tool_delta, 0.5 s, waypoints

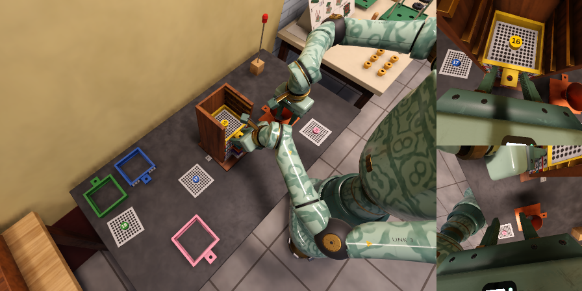R 223 652 455, 1 100 1, -69 0 72, 42. L 69 725 425, -46 76 46, 72 1 70, 50. Base. Camera 895, -1 88 47, 100 1 0

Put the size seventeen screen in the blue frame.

R500500500500500500500 L499500474500501500500 B500500499
